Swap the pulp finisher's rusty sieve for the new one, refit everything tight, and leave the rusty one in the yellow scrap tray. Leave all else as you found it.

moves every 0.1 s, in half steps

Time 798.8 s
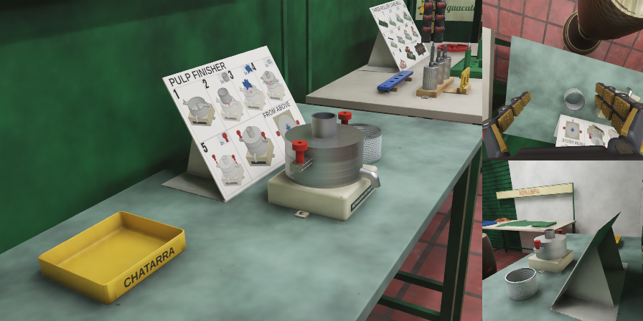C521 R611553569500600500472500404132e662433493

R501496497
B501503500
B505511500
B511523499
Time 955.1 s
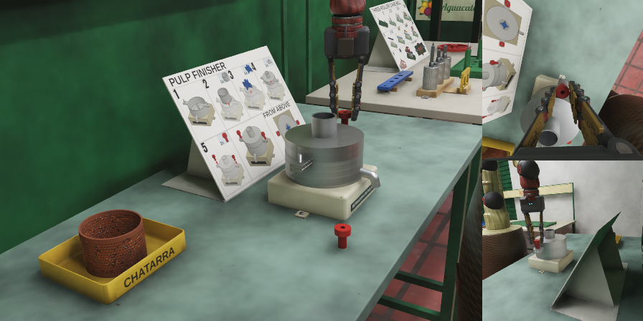C521 R554584532500600500597500477028e600446467

hold
hold
R503496497500540500500
R503496497500580500490
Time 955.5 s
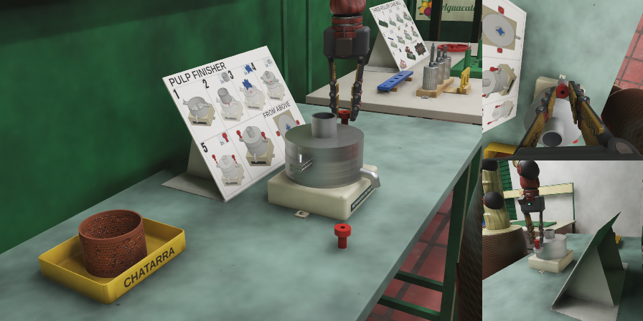C521 R554584532500600500595500468027e600446467

R503496497500604500500
R503496497500612500500
R503496497500616500500
R503496497500618500500
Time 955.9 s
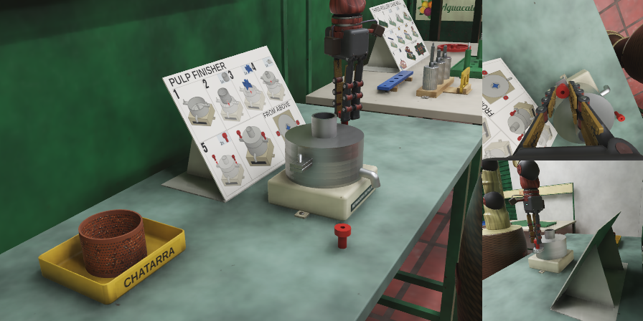C521 R554584533500600500546500411027e600446467

R503496497500618500500
R503496497500618500500
R505496494500618500500
R505496494500618500500
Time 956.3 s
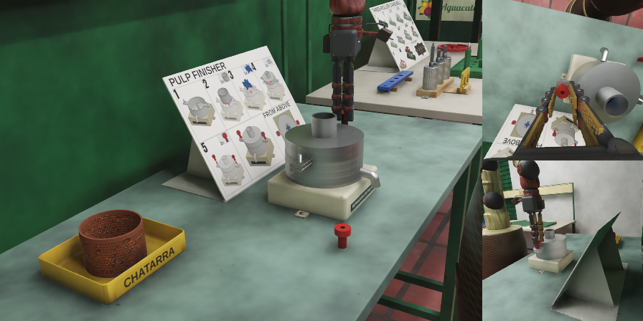C521 R554584533500600500465500406027e600446467

R505496494500616500500
R505496494500616500500
R505496494500618500500
R505496494500618500500
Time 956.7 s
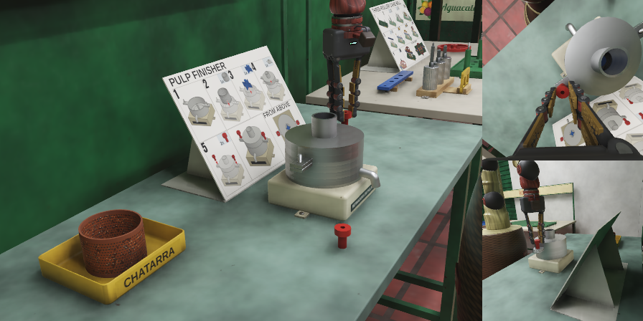C521 R554584533500600500404500472027e600446467

R503496495500618500500
R502494493500618500500
R502494493500618500500
R502494493500618500500
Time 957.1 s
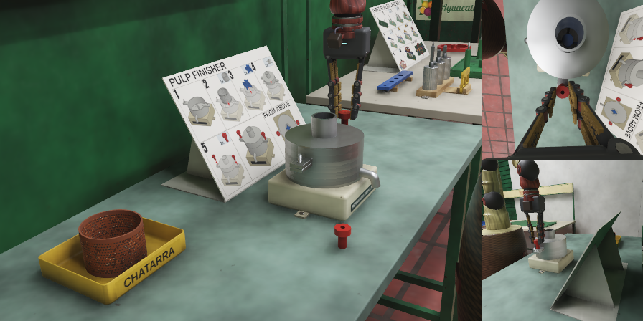C521 R555584533500600500415500552027e600446467

R502494493500618500500
R502494493500618500500
R500494494500616500500
R501494496500616500500
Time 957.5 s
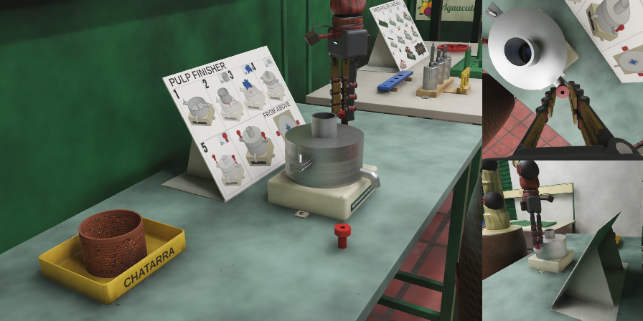C521 R555584533500600500471500596027e600446467

R501494496500618500500
R501494496500616500500
R501494496500608500500
R501494496500592500512
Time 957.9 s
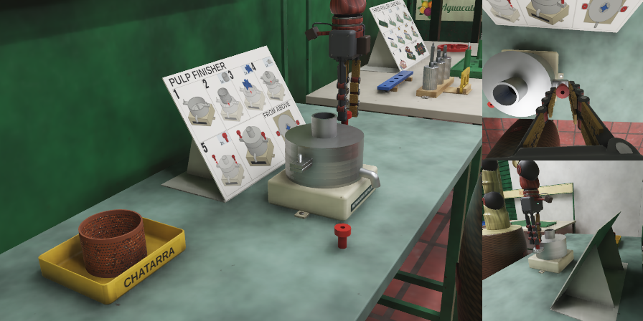C521 R555584533500600500556500583027e600446467

R501494496500556500500
R501494496500522500500
hold
hold
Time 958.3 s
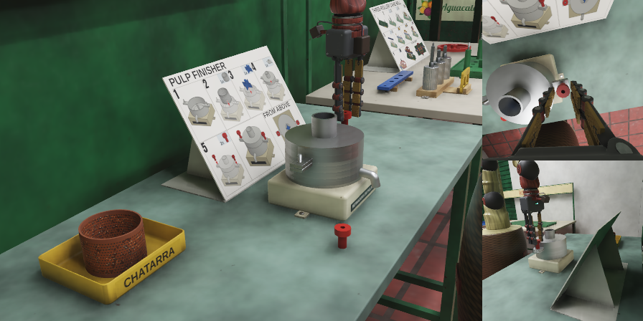C521 R555583532500600500569500573039e600446467

hold
R502498499500494500500
R502496499502462499500
R501496497502424499500
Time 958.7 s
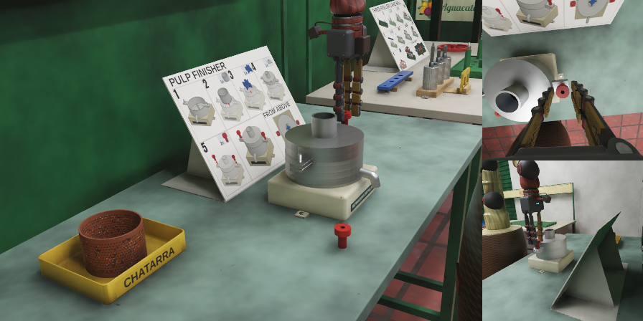C521 R555584533500600500555500583039e600446467

R501496496500398500500
R501496497500388500500
R502496499500384500500
R501496497500384500500
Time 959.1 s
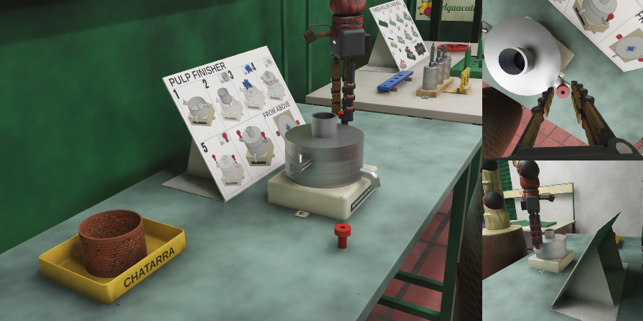C521 R555584533500600500479500598039e600446467

R503498497500384500500
R501496497500384500500
R501496497500382500500
R501496497500382500500
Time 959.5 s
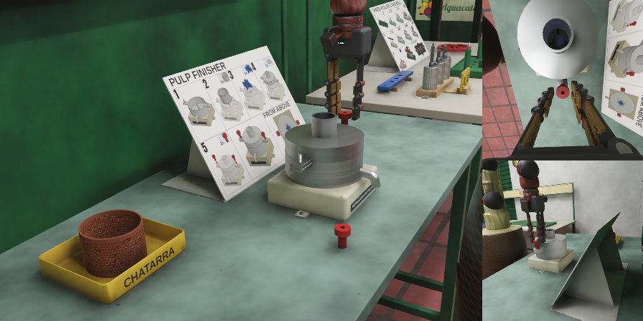C521 R555583532500600500419500559039e600446467

R503498497499384498500
R501496497499384498500
R501496497500384500500
R501496497500384500500
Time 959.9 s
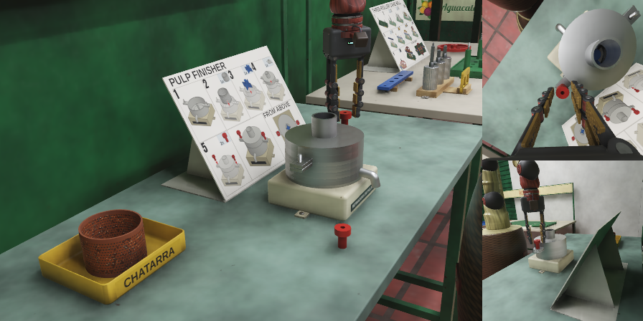C521 R555584532500600500404500470039e600446467

R503498497500384500500
R501496497500384500500
R501496497500384500500
R501496497500384500500
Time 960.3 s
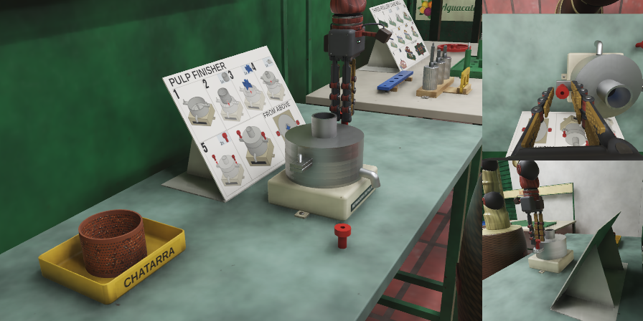C521 R555584532500600500457500410039e600446467

R501498497502382499500
R501498497502382499500
R501496497500384500500
R501496497500384500500
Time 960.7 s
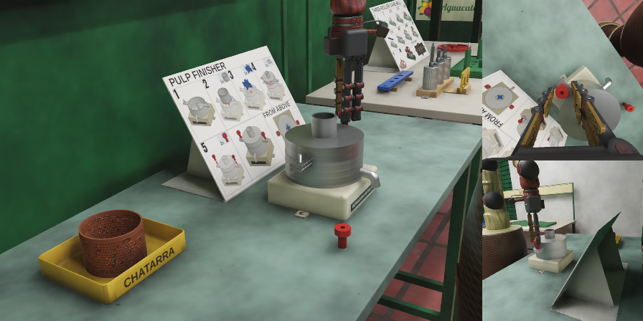C521 R555584532500600500538500408039e600446467

R501496497500384500500
R501496497500386500481
R501496497500394500500
R501496497500410500500
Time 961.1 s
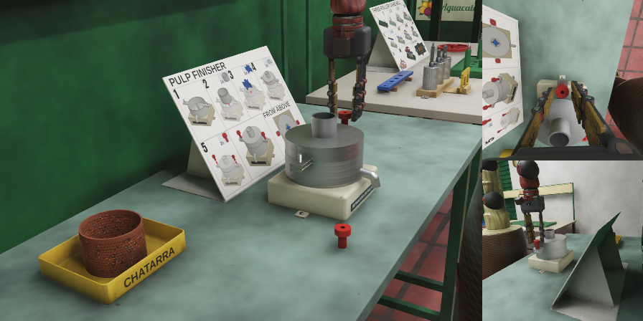C521 R555584532500600500592500461039e600446467

R501498497500444500500
R501496497
hold
hold
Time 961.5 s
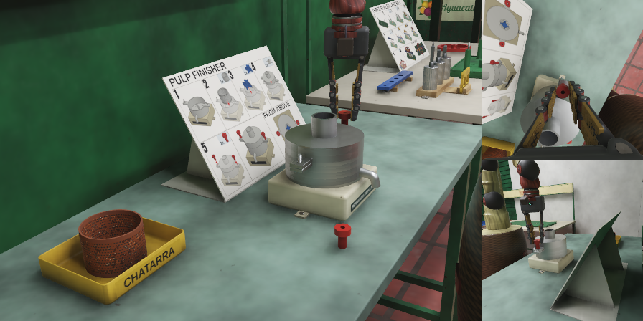C521 R554584533500600500597500477028e600446467

hold
hold
R503496497500540500490
R503496497500580500500
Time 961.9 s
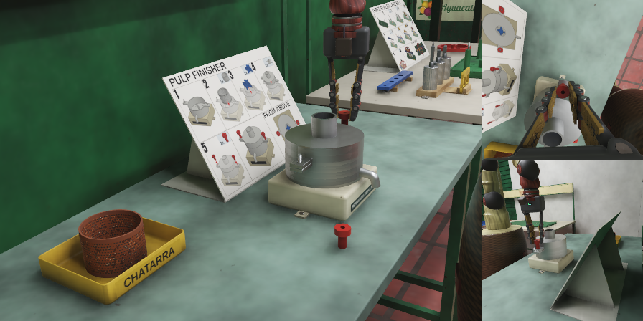C521 R554584533500600500592500460027e600446467

R503496497500606500500
R505496496500612500500
R505496496500616500500
R505496494500618500500
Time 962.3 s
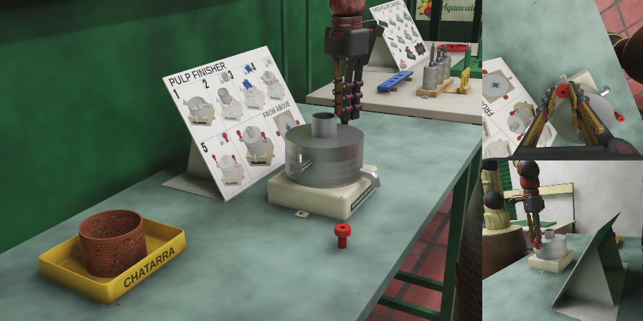C521 R554584533500600500537500407027e600446467

R505496494500620500500
R505496494500620500500
R505496494500620500500
R505496494500618500500
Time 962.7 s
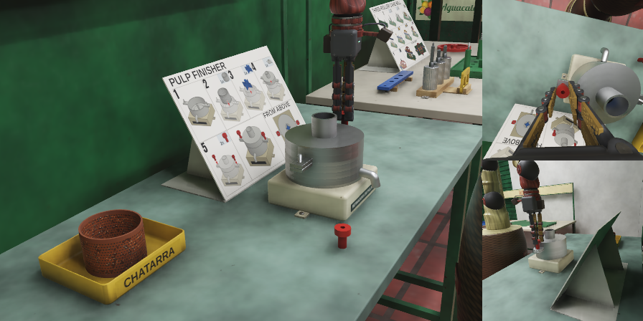C521 R554584533500600500465500406027e600446467

R505496494500618500500
R502496493500618500500
R502496493500620500500
R502494493500620500500
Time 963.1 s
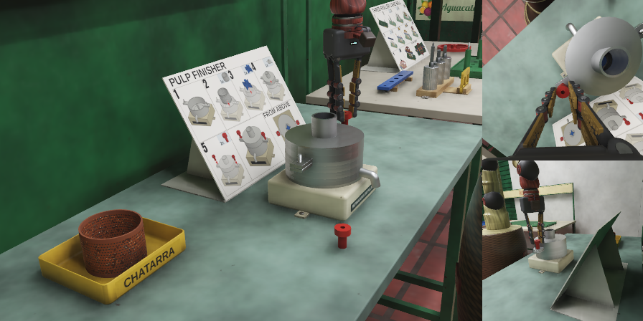C521 R555584533500600500404500472027e600446467

R502494493500618500500
R502494493500618500500
R502494493500618500500
R500494494501618502500
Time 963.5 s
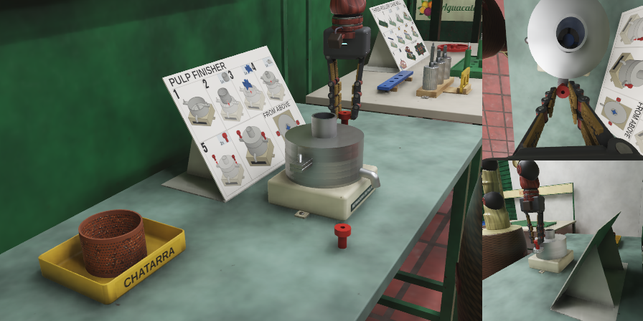C521 R555584533500600500410500543027e600446467

R501494496501618502500
R501494496501620502500
R501494496501620502500
R501494496501618502500
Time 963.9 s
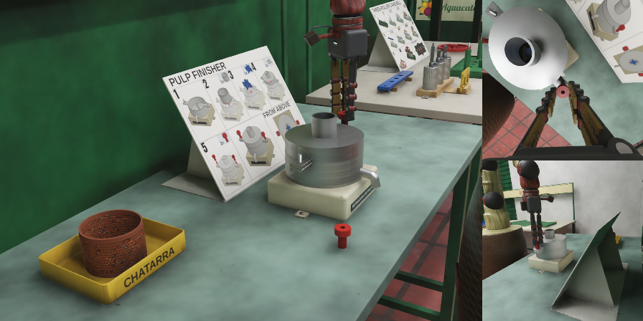C521 R555584533500600500481500598027e600446467

R501494496501618502500
R501494496501618502500
R501494497501608502500
R501494497500592500512
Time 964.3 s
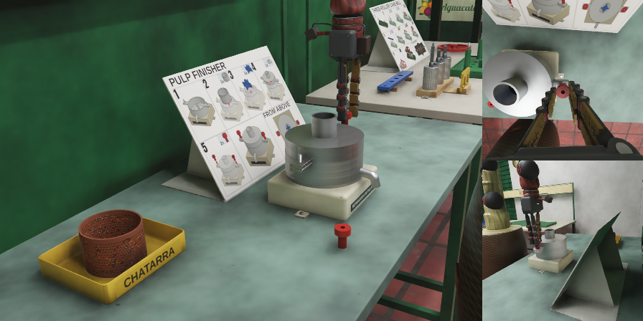C521 R555584532500600500548500588027e600446467

R501494497500558500500
hold
hold
hold
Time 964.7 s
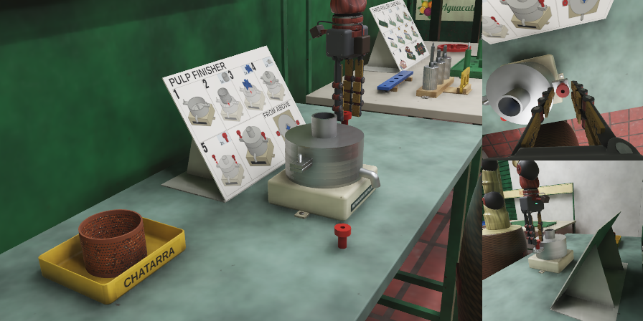C521 R555583532500600500569500573039e600446467

hold
R501498497502494499500
R501496497502462499500
R501496496500424500500
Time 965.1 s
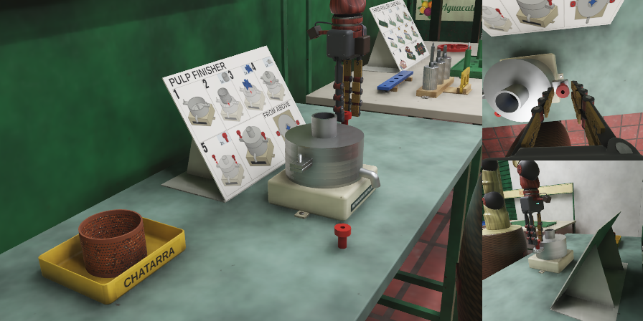C521 R555584532500600500561500579039e600446467

R501496497500398500500
R501498497500388500500
R503496497500384500500
R503496497500384500500
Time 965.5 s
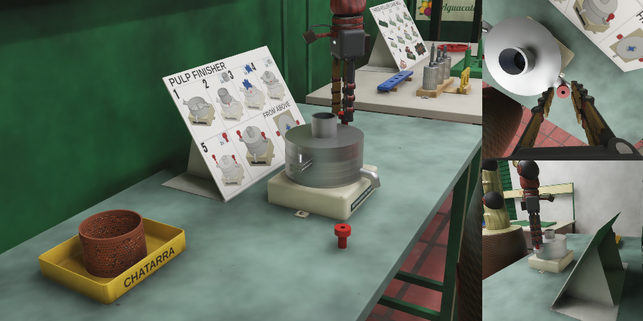C521 R555584532500600500479500598039e600446467

R501496497500384500500
R501496497500384500500
R501496497500382500500
R501496497500384500500
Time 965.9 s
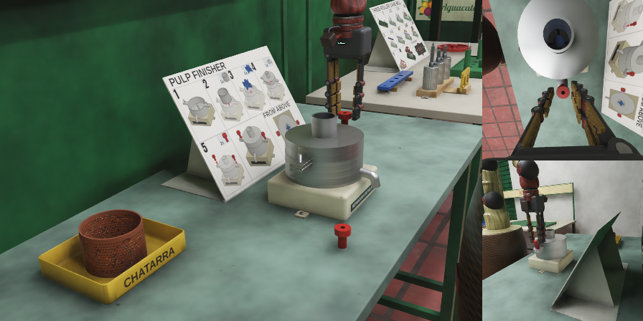C521 R555584532500600500414500550039e600446467

R501496497500384500500
R501496497502384499500
R501498497502384499500
R501498497499384498500
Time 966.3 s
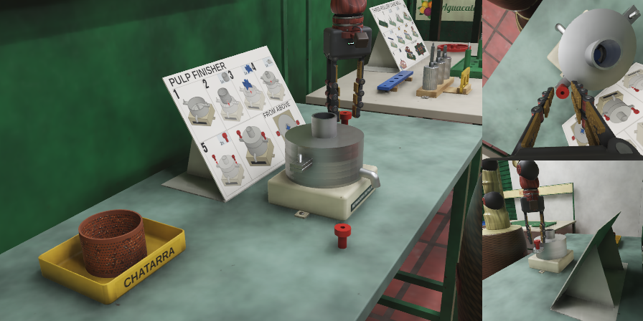C521 R555584532500600500404500471039e600445467

R501496497499382498500
R502496499500382500500
R503496497500384500500
R503496497500384500500
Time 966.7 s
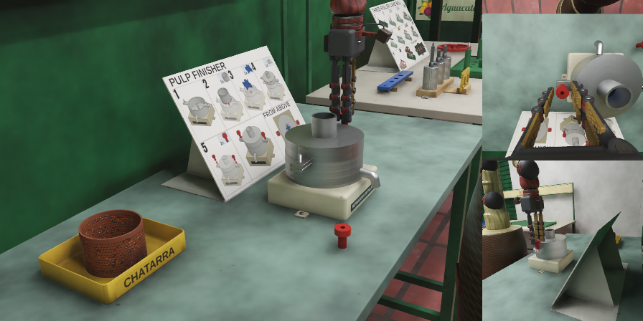C521 R555584532500600500448500414039e600446467

R501496497500384500500
R499498498500384500500
R501498497502384499500
R501496497502384499500
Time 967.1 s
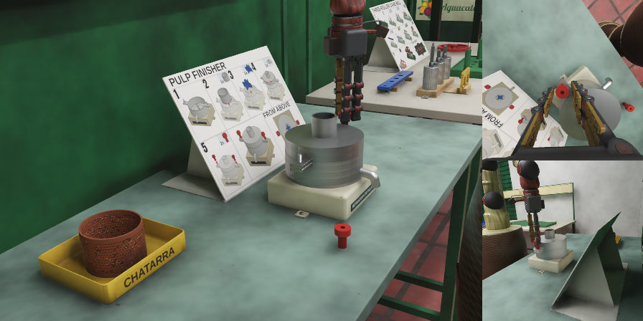C521 R555584532500600500538500407039e600446467

R501496497500384500500
R501496497500384500481
R501498497500394500500
R501496497500410500500
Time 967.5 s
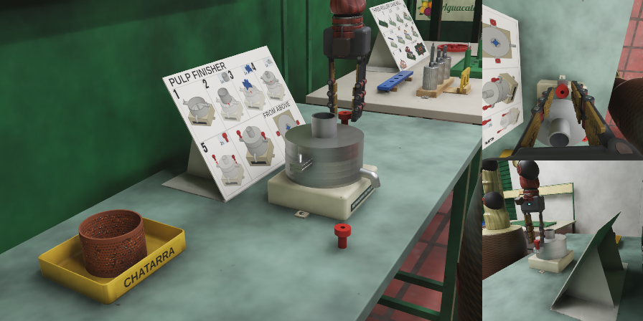C521 R555584532500600500592500461039e600446467

R501496497500444500500
hold
hold
hold
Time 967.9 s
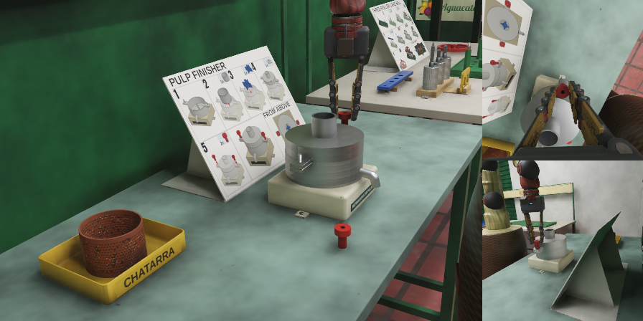C521 R554584533500600500597500477028e600446467

hold
hold
R503496497500532500490
R503496497500568500500
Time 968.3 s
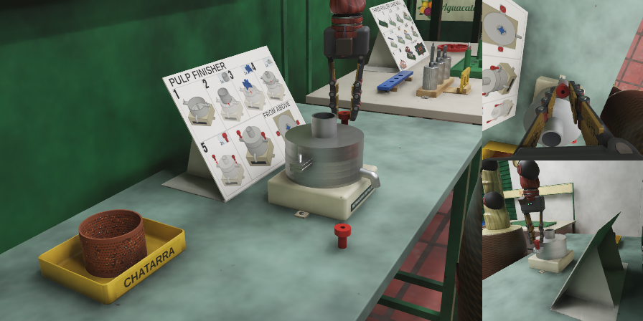C521 R554584533500600500593500463028e600446467

R503496497500596500500
R503496497500610500500
R503496497500616500500
R505496494500618500500
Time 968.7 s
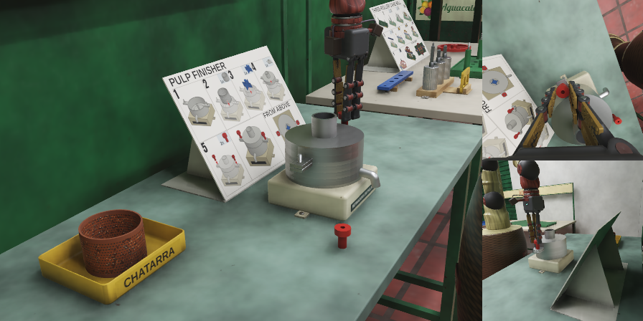C521 R554584533500600500542500409027e600446467

R505496494500618500500
R505496494500618500500
R505496494500618500500
R505496494500620500500
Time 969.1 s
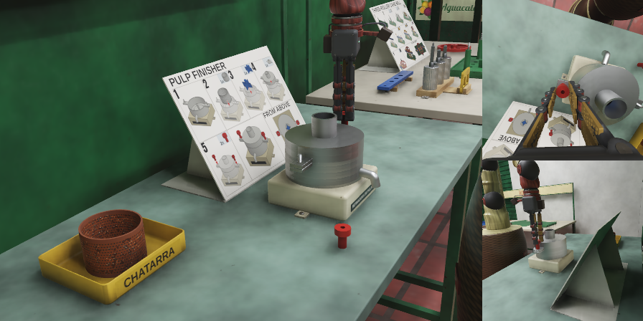C521 R554584533500600500471500404027e600446467

R503496495500620500500
R503496495500618500500
R503496495500618500500
R502496493500618500500
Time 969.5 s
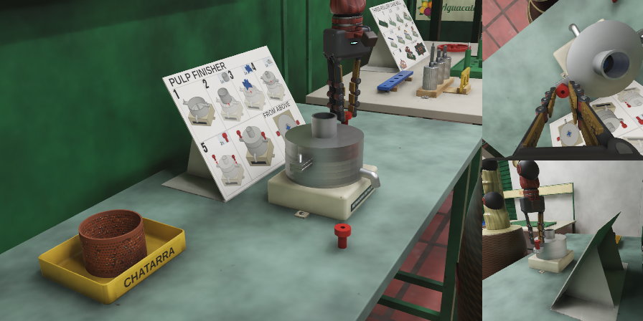C521 R555584533500600500406500467027e600446467

R502496493500618500500
R502496493500618500500
R503496495500618500500
R501496496501618502500
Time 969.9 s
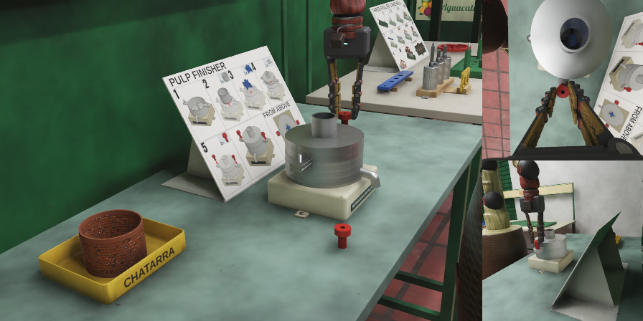C521 R555584533500600500407500537027e600446467

R501496496501618502500
R501496496501616502500
R501496496501600502500
R501496496501582502500
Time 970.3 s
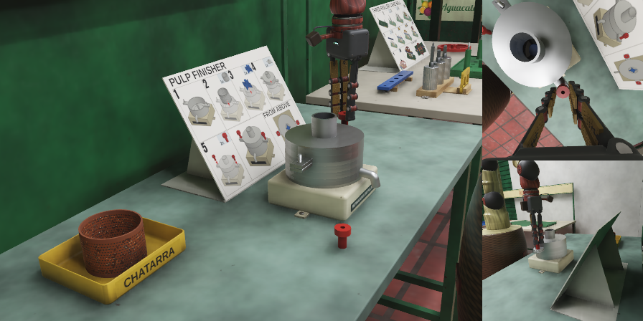C521 R554584532500600500467500594027e600446467

R501496497500580500500
R503496497500586500500
R505496496500588500500
R507496496500584500500
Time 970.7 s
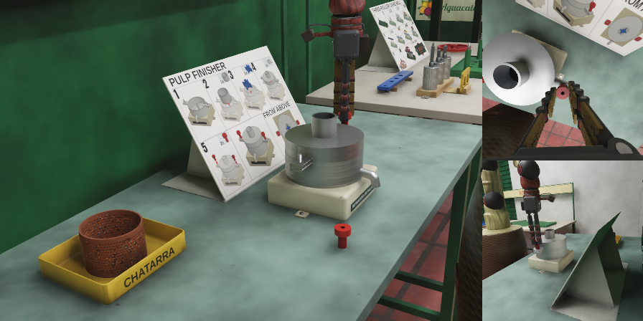C521 R554584533500600500522500598027e600446467

R506496494500576500500
R506496494500564500500
R506496494500542500500
hold
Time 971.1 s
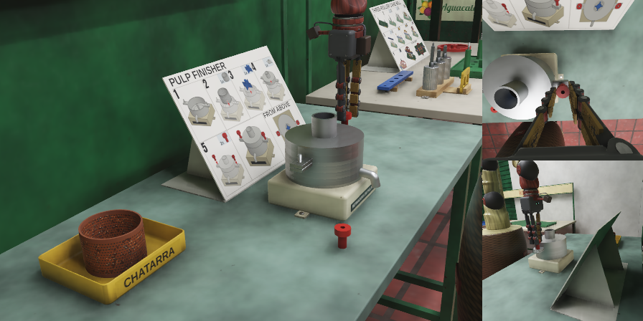C521 R555584532499600501555500583027e601445467

R503496497499504498490
R503496497499500498490
hold
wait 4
R503496497500518500500
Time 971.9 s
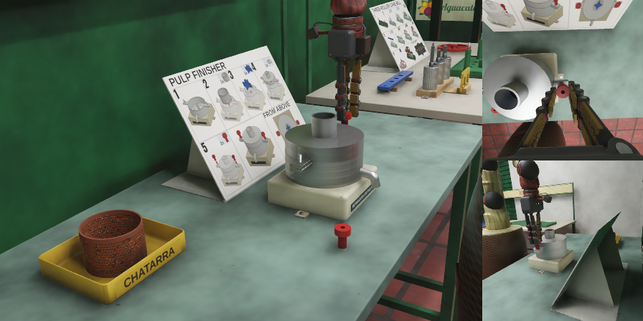C521 R555584532500600500556500583027e600446467

R503496497500534500500
R501496497500530500500
hold
R503496497
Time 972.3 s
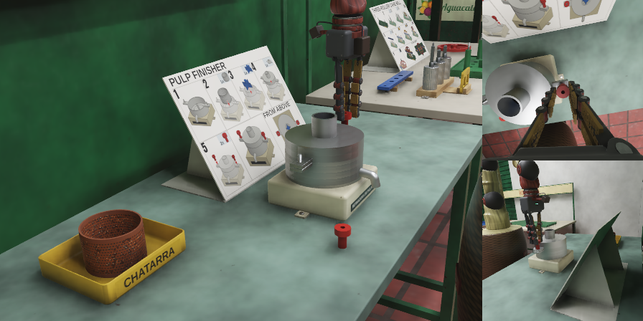C521 R554584532500600500568500574027e600446467

hold
R503496497500504500515
hold
hold
hold
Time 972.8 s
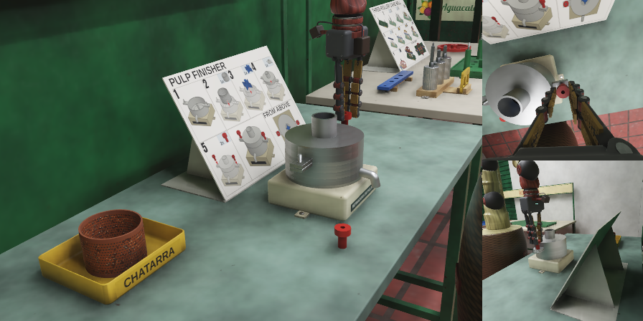C521 R554584532500600500568500573027e600446467

hold
hold
R499496498
hold
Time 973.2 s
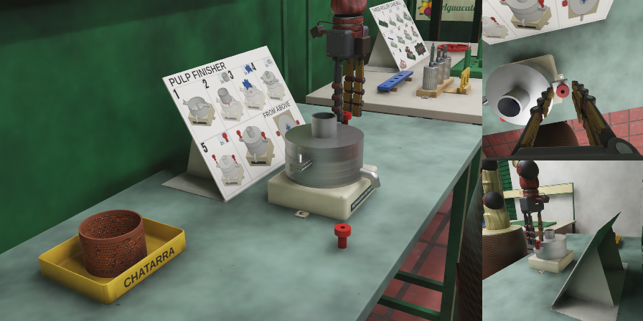C521 R555584532500600500569500572042e600446467

hold
hold
R503480497
R502462493500498500504
R498440480500490500500
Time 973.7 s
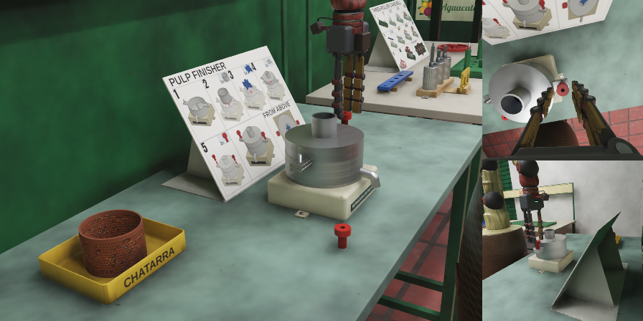C521 R555580532500600500569500573042e602444465

R494428456500476500500
R488424430500448500500
R486436408499422498500
R482456405499404498500
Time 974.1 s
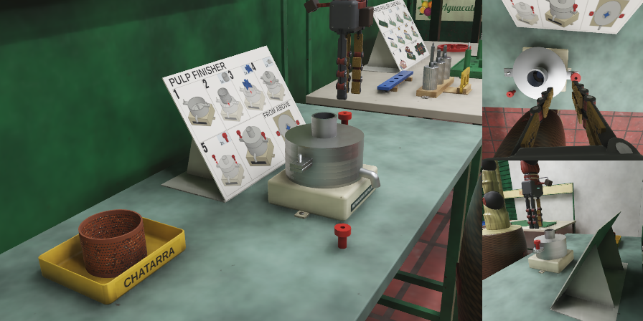C521 R553567520500600501541499591042e607438452

R484474411499396498500
R487488420497392499500
R489498424497392499500
R488506428497392499500
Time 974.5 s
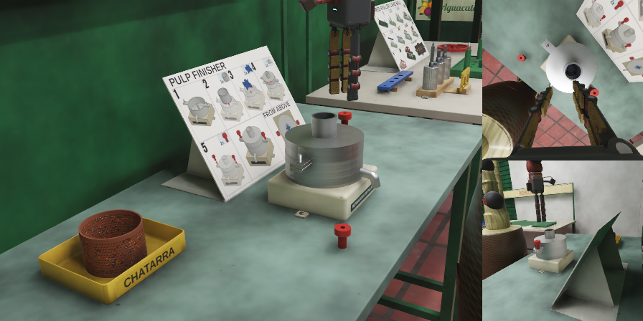C521 R549564503500600501468499595046e612435442

R488512430498394501500
R490518434498394501500
R492524435497394499500
R491530438497392499500
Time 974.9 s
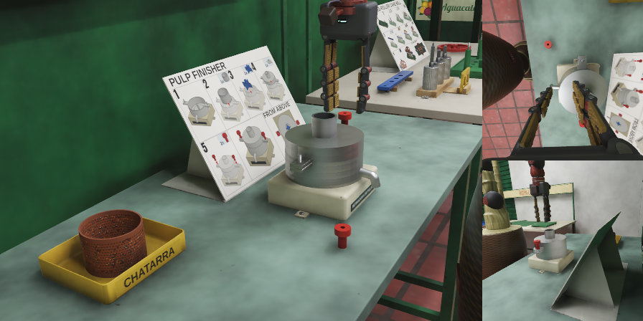C521 R547567489500600501412500547046e613435438

R490534440497392499500
R490538442498394501500
R491544440498394501500
R491552438498394501500
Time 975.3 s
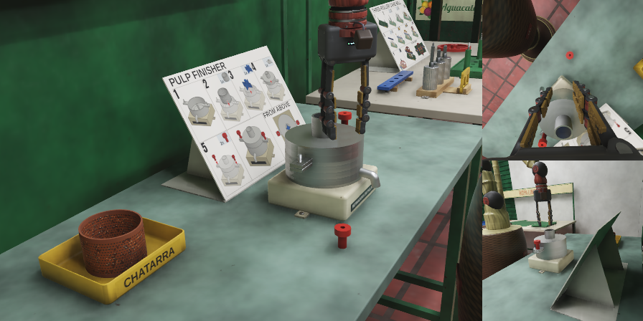C521 R545576477500600501404501473046e611436437

R490560436498394501500
R489578432498398501500
R489590432498408501500
R491596440498438501500
